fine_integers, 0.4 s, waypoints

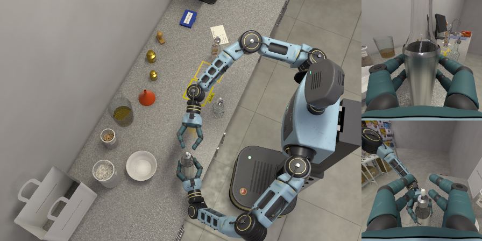R 494 214 1264, -10 97 -21, 99 10 0, 28, tips 19 -22 131, 19 22 131, -19 22 131, -19 -22 131. L 493 236 1067, 43 -90 -6, -90 -43 1, 51, tips 19 33 130, 19 -35 131, -19 -35 131, -19 33 131. Camera 391 652 2669, 11 -36 -93, -97 -25 -2
49396,21382,126382,-12785,-14160,-10339,2829,1856,-2210,13102,1857,2239,13094,-1857,2215,13066,-1857,-2240,13096,49329,23576,106737,15845,-9891,14885,5100,1853,3266,13022,1857,-3454,13095,-1857,-3456,13097,-1857,3277,13082

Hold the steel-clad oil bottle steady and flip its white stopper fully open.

49285,21411,125219,-12797,-14174,-10339,2831,1856,-2231,13107,1857,2246,13072,-1857,2250,13074,-1857,-2250,13073,49113,23344,105816,15725,-9961,14813,3636,1855,603,12162,1857,839,11393,-1857,839,11394,-1857,-809,11404
